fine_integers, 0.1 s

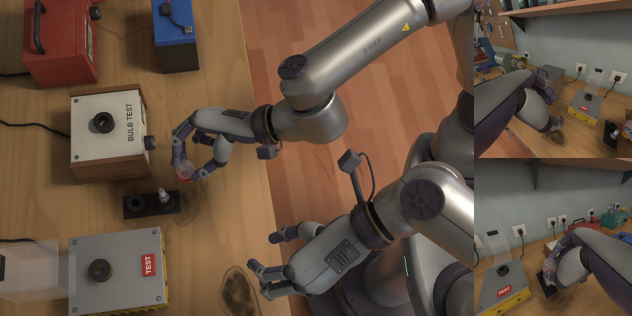R 598 -4 202, 48 46 -75, 80 -59 15, 22, tips 16 32 137, 24 72 138, 5 68 137, -11 28 71. L 457 151 267, 57 -20 -80, -46 -88 -11, 35, tips 17 -26 137, 25 -77 138, 6 -77 138, -11 -31 88. Camera 488 310 988, 3 -39 -92, -100 -7 -1
59810,-433,20185,-24403,-13191,-10140,2177,1638,3178,13665,2429,7181,13824,550,6829,13741,-1103,2826,7107,45713,15143,26714,28369,-7478,9774,3463,1663,-2592,13703,2482,-7738,13823,550,-7672,13795,-1092,-3102,8828

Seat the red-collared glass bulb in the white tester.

64091,-3147,20893,-25307,-12044,-10504,679,1690,3966,13481,2431,6695,13715,550,6550,13639,-1097,2811,7142,49182,12499,24441,26967,-8984,11180,3013,1663,-2992,13603,2482,-7238,13724,550,-7272,13695,-1092,-3002,8728
